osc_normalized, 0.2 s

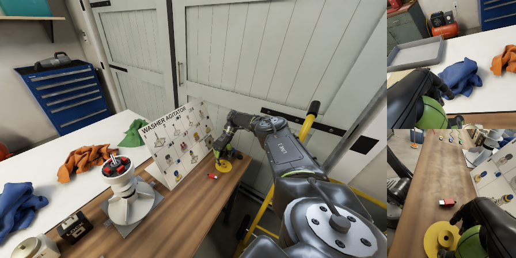R 408 -487 836, -33 4 -94, 13 99 0, 30, tips 15 16 124, 15 78 126, 6 43 74, -10 40 66, -22 39 60. L 503 246 1063, 20 -27 -94, -82 -57 -1, 18, tips 15 -23 124, 15 -70 126, 6 -43 74, -10 -41 66, -22 -39 60. Base. Head -37 35. Camera 93 -54 1401, 65 -49 -58, -60 -80 0

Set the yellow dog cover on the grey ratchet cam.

[0.001, 0.001, -0.076, 0.003, 0.002, -0.016, 0.38, 0.000, 0.000, 0.000, 0.000, 0.000, 0.000, 0.000, 0.000, 0.000, 0.000, 0.000, 0.000, 0.000, 0.000, 0.000, 0.000, 0.000, 0.000, 0.000, 0.000, 0.000, 0.61, 0.000, 0.000, 0.000, 0.000, 0.000, 0.000, 0.000, 0.000, 0.000, 0.000, 0.000, 0.000, 0.000, 0.000, 0.000, 0.000, 0.000, 0.000, 0.000, 0.000]
